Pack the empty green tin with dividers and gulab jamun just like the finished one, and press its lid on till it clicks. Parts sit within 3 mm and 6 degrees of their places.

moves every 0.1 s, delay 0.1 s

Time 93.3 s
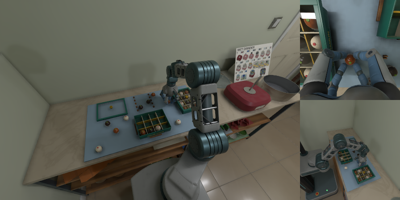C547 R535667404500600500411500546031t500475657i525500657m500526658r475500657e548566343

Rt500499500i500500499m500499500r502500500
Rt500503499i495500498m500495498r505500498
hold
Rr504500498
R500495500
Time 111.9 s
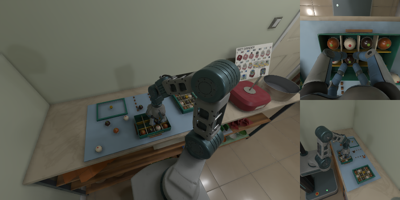C547 R509664358500600500412500547031t500475657i525500657m500525657r475500657e544552315

Ri502500500
hold
hold
R499500501t500504500i496500500m500496500r504500500
R499500503
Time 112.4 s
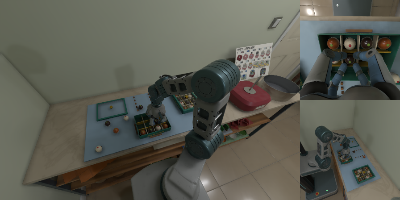C547 R509664358500600500412500547031t500475657i526500657m500525657r475500657e544552315

Rt500505500m500496500r504500500
Rt500501500i500500501m500499500r500500501
R500500499t500503499i496500499m500496499r504500499
Ri495500498m500495498r504500498
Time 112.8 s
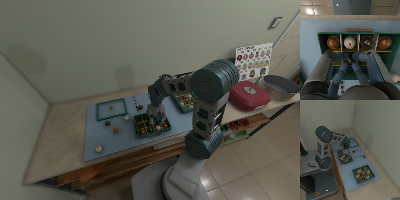C547 R509664359500600500412500547022t500480657i522500657m500521657r479500657e544552316

R501500498
hold
hold
R500500499m500499500
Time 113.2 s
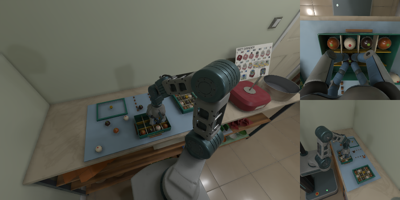C547 R509664358500600500412500547017t500481657i518500656m500518656r482500656e544552315

Rt500501499r501500500
hold
Rt500501500
R500498500t500498501i502500501m500501500r498500501
R500496500t500494501i506500501m500506501r494500501
R500490500t500491501i509500502m500509501r491500502
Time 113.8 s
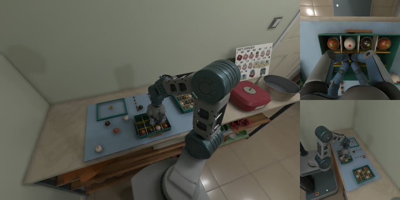C547 R509663358500600500412500547017t500482656i518500656m500518656r482500656e544552315

R497485499m500508501r492500501
R484486492
R468490484i502500500
R455495477
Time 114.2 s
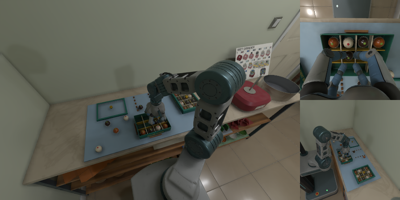C547 R506658356500600500412500547034t500473657i526500657m500526657r473500657e545551313

R449498473
R448500471
R448500471e474505506
R447500472
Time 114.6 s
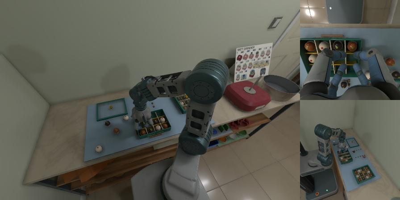C547 R488657347500600500412500547035t500473657i527500657m500527657r473500657e536551314

R448500472
R446500472
R447500472
R448500472
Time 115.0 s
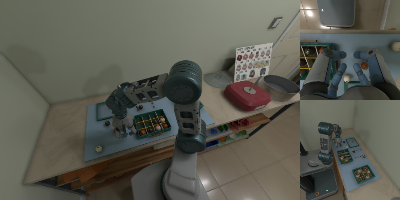C547 R463657333501600500412501547035t500473657i527500657m500527657r473500657e521554316

R448501472
R450501473
R455502476
R464505481
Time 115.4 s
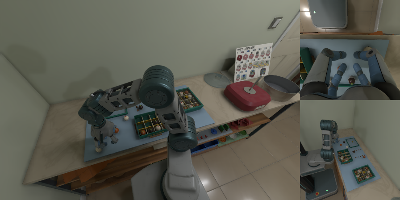C547 R440657322501600500412501547035t500473657i527500657m500527657r473500657e503557314

R475507486
R485507492
R492506496
R496504498
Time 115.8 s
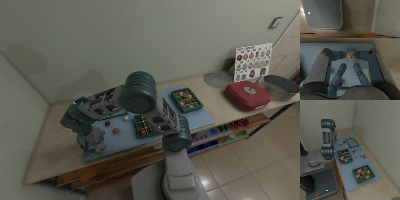C547 R428660315501600500412501547035t500473657i527500657m500527657r473500657e491561313

R499502499500500501500
hold
hold
R501504501
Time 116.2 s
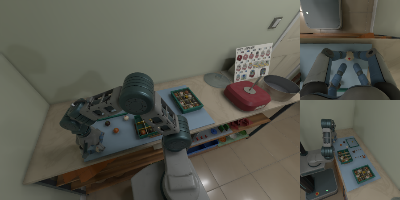C547 R427661315500600500412500547035t500473657i527500657m500527657r473500657e490561312

R502508501
R501511501
R500512501
R500510500
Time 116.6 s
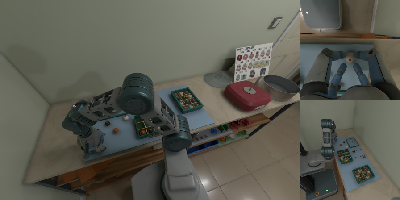C547 R427664315500600500412500547035t500473657i527500657m500527657r473500657e490562313

R501506500
hold
R500501500
hold
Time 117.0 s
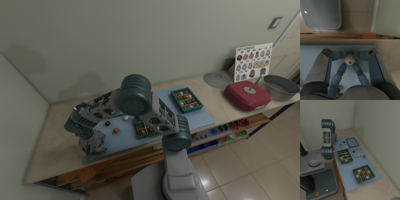C547 R427667315500600500412500547035t500473657i527500657m500527657r473500657e488563313

hold
Rt500505500i495500500m500495500r505500500
hold
Rt500505500m500495500r505500500
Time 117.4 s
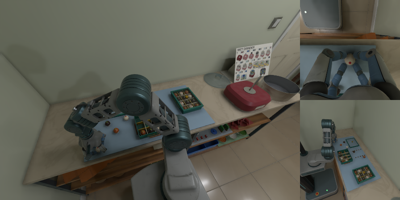C547 R427667315500600500412500547033t500474657i526500657m500526657r473500657e488563313

Rt500500499i501500500m500499500r502500500
Rt500503498i495500498m500495498r504500498
hold
R500499500r504500498
R500494500
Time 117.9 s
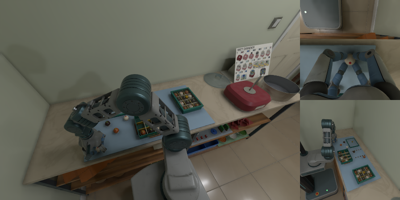C547 R427667315500600500412500547028t500477657i524500657m500523658r477500657e488563313

R501488501
R504481502
R508475505
R519474512499500501500
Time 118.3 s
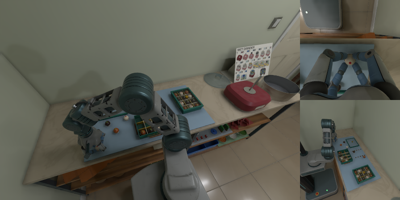C547 R428662315500600500412499547028t500477657i524500657m500523658r477500657e491561313

R532477520499500502500
R542485526499500503500
R548493529499500503500
R550498531499500502500
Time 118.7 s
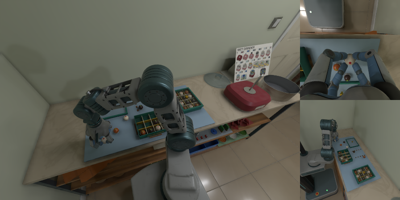C547 R440653323496600499412497547028t500477657i524500657m500523658r477500657e507556315

R550500531499500502500
R550500531499500502500
R550500531499500503500
R551500531
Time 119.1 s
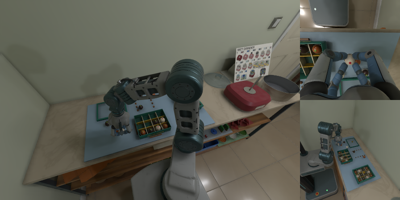C547 R459652334493600498412494547028t500477657i524500657m500523658r477500657e526552316

R549502530499500502500
R540508525
R530514519
R516519511
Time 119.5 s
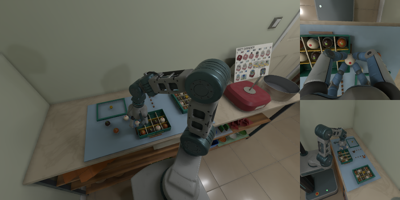C547 R482654348488599496412491546028t500477657i524500657m500523658r477500657e539551315

R505520504
R500516500
R499510499e498504503
R500505499
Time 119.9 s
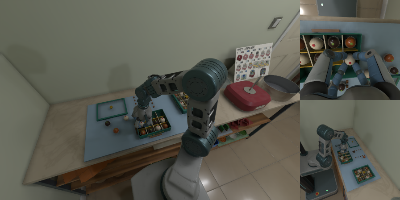C547 R486662351489599496412492547028t500477657i524500657m500523658r477500657e537552317

hold
hold
hold
hold
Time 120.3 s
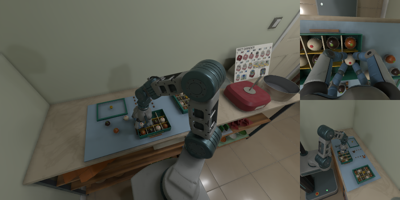C547 R486663351489599496412492547028t500477657i524500657m500523658r477500657e537554318

hold
Rt500502500i497500499r503500499
Rt500501500i499500500m500499500r501500500
Rt500499500i501500500m500501500r499500500
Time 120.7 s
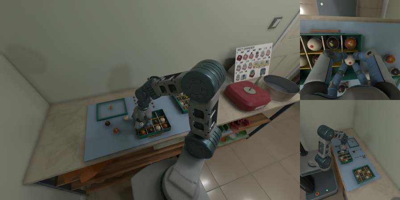C547 R486663351489599497412492547028t500477657i524500657m500523658r477500657e537554318

Rt500498500i502500500m500502500r498500500
hold
hold
hold
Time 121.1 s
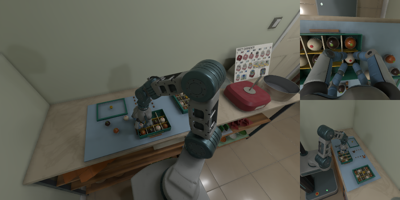C547 R486663351489599497412492547030t500476657i525500658m500525658r476500657e537554318

Rt500498500r498500500
hold
Rt500498500
hold
R500499501t500497501i501500500m500501500r497500501
R500492501
R497485500r497500501
R481484501t500501500i501500500m500502500r499500500
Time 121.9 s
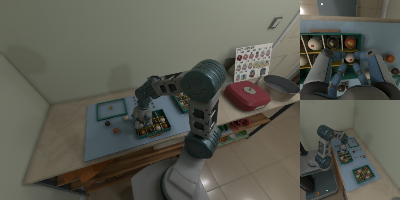C547 R486662351489599496412492547034t500473657i526500658m500526658r473500657e538553317

R462488503501500498500t500501500
R446495505501500496500m500501500
R439499505501500496500t500499500
R437500505501500496500
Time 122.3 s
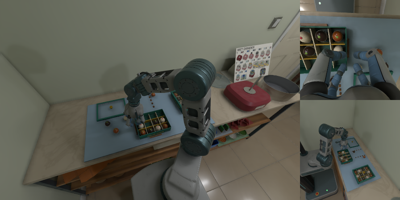C547 R472657353492600497412494547035t500473657i527500658m500528658r472500657e529554320

R437500505502500496500
R439501504502500497500
R444503504502500498500
R456505504501500498500
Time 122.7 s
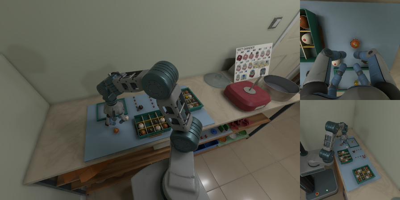C547 R445657355498600499412499547036t500472657i527500658m500528658r472500657e505560327

R469507503501500499500
R482508502
R491508501
R496505501
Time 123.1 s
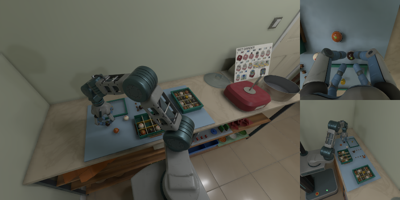C547 R431660356500600500411501547036t500472657i527500658m500528658r472500657e491566329

hold
hold
hold
hold
R501504500
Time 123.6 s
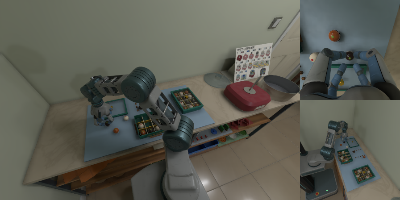C547 R430661356500600500412500547036t500472657i527500658m500528658r472500657e490567329

R501509500
R501512500
R500512500
R500509500
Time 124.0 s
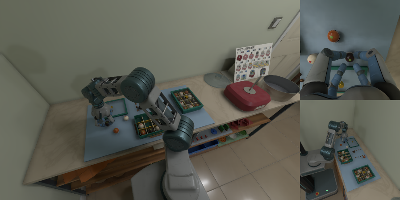C547 R430664356500600500411500547036t500472657i527500658m500528658r472500657e489567330

R500506500
hold
hold
R500500500
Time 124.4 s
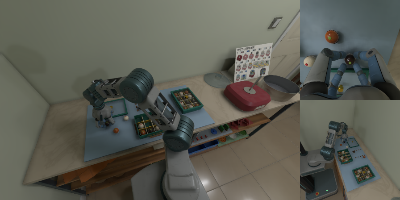C547 R430667356500600500411500547036t500472657i527500658m500528658r472500657e488568330

hold
Rt500505500i495500500m500494500r505500500
hold
Rt500505500i495500500m500494500r505500500
Rt500501500i499500500m500499500r505500500
Rt500503498i495500497m500494497r504500498
Ri494500497
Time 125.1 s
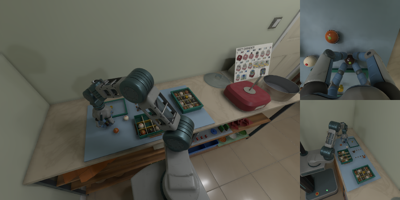C547 R430667356500600500412500547028t500476658i524500658m500524659r476500658e488568330

R500499500
R500495500i495500498r504500498
R501489500
R504481500
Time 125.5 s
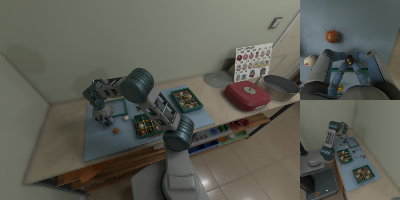C547 R430666356500600500411500547027t500477657i523500657m500523658r477500657e489568330

R509475500
R522473500e527489495
R536476499
R549484499
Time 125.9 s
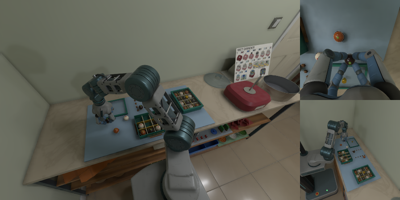C547 R435657356500600500411500547027t500477657i523500657m500523658r477500657e496564328

R555493498
R558498499
R559500499
R559500499
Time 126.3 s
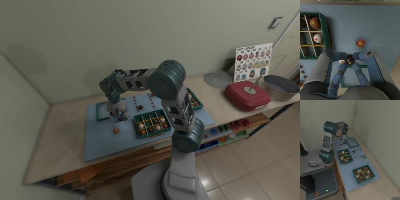C547 R457652356499600500412499547027t500477657i523500657m500523658r477500657e515557324

R559500498
R559500498
R556502499
R545510499
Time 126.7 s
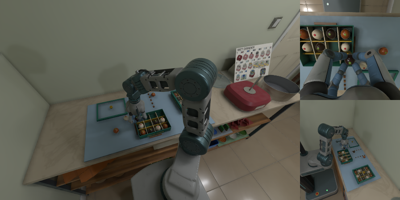C547 R483652355499600500411499546027t500477657i523500657m500523658r477500657e534552317

R531518499
R515521500
R504520500
R500516500
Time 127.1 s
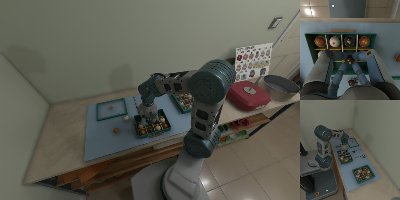C547 R497659354499600500411499546027t500477657i523500657m500523658r477500657e541552315

R500511500
R500505500
hold
hold
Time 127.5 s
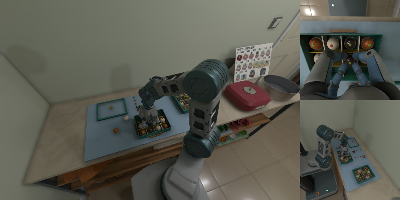C547 R497664354500600500411500546027t500477657i523500657m500523658r477500657e538553317

hold
Rt500501500i498500499m500498499r502500499
Rt500501500i501500500m500501500r501500500
Rt500498500i502500500m500502500r498500500
hold
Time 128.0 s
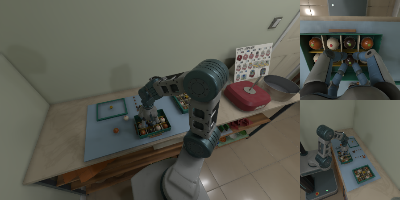C547 R497664354500600500411500547029t500476657i524500658m500524658r476500657e538553317

hold
Ri501500500m500502500
hold
hold
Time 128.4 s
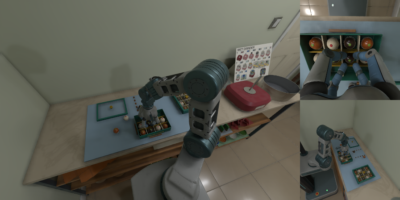C547 R497664354500600500411500547031t500475657i525500657m500525657r475500657e538553317

Rm500502500
hold
hold
hold
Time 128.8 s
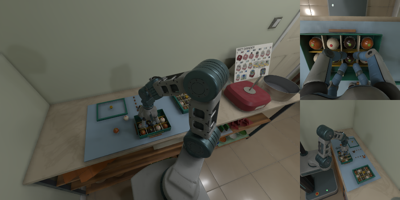C547 R497664354500600500411500547032t500475657i525500657m500526657r475500657e539553317

R501500499t500504500i495500500m500497500r504500500
R502500498m500496500
Ri495500500r504500500
Rt500503500m500496500r503500500
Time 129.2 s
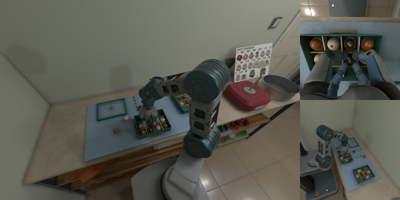C547 R497664354500600500411500547026t500478657i522500657m500523657r478500657e539553317

Rt500501500i497500499m500497499r503500499
R499500501t500502499i496500498m500496498r504500498
Rt500501500i498500500m500499500r501500500
R499500501t500502499i497500499m500497499r503500499
R499500501t500501500i497500499
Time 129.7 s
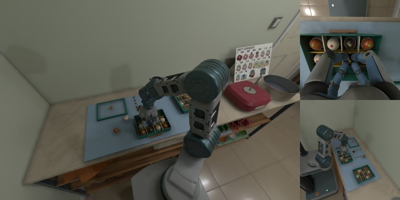C547 R497664354500600500411500547020t500480656i518500657m500519656r481500656e539553317

hold
hold
hold
R500498500i499500500r501500500
R500496500i501500500m500501500r499500500
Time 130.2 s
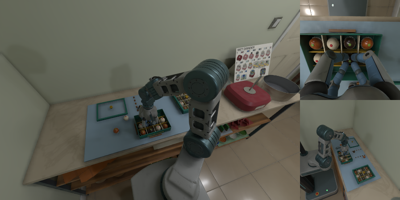C547 R497664354500600500411500547017t500481656i517500656m500518656r482500656e538553317

R500492500t500498500i503500500m500503500r497500500
R502488499t500493501i509500501m500508501r492500501
R510486495498500499500t500492501i509500501m500508502r492500501
R520486491495500498500
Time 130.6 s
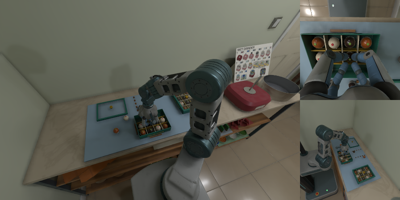C547 R497660354500600500411500547023t500479657i520500657m500521656r479500656e540552315

R529492488493500498500m500504501
R532498486492500498500
R525504488i501500500r499500500
R515508493498500499500
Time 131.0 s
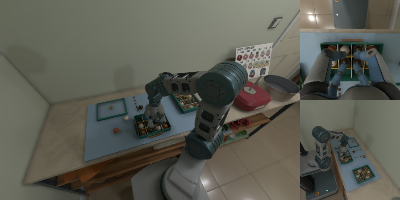C547 R507657350502600493412505546034t500473657i527500657m500527657r473500657e547551311

R507509497
R502508499
R500504500
hold
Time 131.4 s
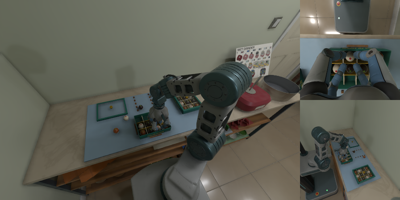C547 R513660347503599489412508546035t500473657i527500657m500527657r473500657e548551311

hold
Rt500510500i490500500m500490500r510500500
Rt500503499i495500499m500495499r504500499
Rt500504500i496500500m500496500r503500500
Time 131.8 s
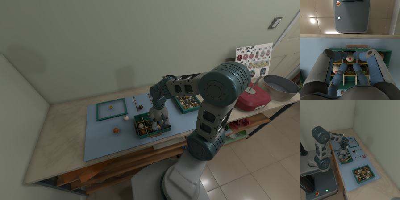C547 R512660347503599489412508546026t500478658i523500658m500523658r477500657e548551311

Rt500504500i495500500m500495500r505500500
Rt500504500i496500500m500496500r504500500
R500501500t500504500i496500500m500496500r504500500
Rt500503499i496500498m500496498r503500498
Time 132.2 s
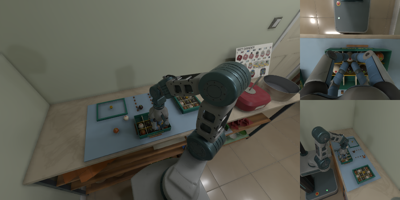C547 R512660347503599489412508546018t500482657i518500657m500518657r481500657e548551311

R500500500t500499500i499500500m500499500r499500500
R500500500t500500501r501500500
R500501501t500500501r500500501
R500503501t500501500r501500501
R499504500
